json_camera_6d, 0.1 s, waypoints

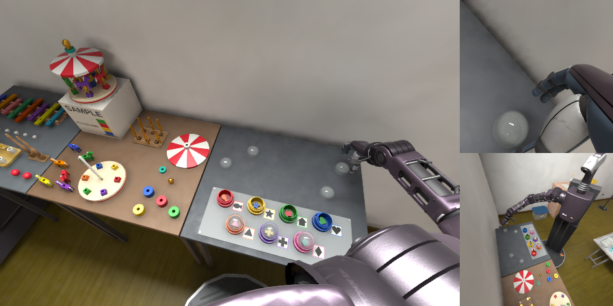R 398 27 732, 0 58 81, 7 -81 58, 67, tips 12 -1 104, 20 79 105, 5 79 105, -8 33 55, -18 33 50. Base. Head -20 54. Camera 680, 0 -58 -81
{"arm": {"position": [0.398, 0.027, 0.732], "rotation": [-0.997, -0.058, 0.044, 0.073, -0.811, 0.580], "gripper": 0.067, "thumb": [0.012, -0.001, 0.104], "index": [0.020, 0.079, 0.105], "middle": [0.005, 0.079, 0.105], "ring": [-0.008, 0.033, 0.055], "little": [-0.018, 0.033, 0.050]}, "base": [0.000, 0.000, 0.000], "head": [-0.352, 0.949]}

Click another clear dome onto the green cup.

{"arm": {"position": [0.402, 0.026, 0.739], "rotation": [-0.996, -0.064, 0.054, 0.084, -0.809, 0.581], "gripper": 0.067, "thumb": [0.012, -0.001, 0.104], "index": [0.020, 0.079, 0.105], "middle": [0.005, 0.079, 0.105], "ring": [-0.009, 0.034, 0.055], "little": [-0.018, 0.033, 0.049]}, "base": [0.000, 0.000, 0.001], "head": [-0.335, 0.933]}
